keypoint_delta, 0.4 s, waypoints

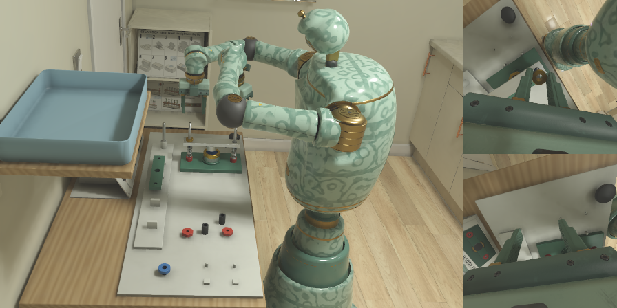R -89 822 1752, 0 100 0, 100 0 5, 64. L 75 744 1592, 17 97 19, 74 0 -68, 25. Base. Camera 964, 3 50 87, 100 -7 0

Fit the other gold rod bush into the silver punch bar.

R500500500 L494513493494500506508500494 B500500500
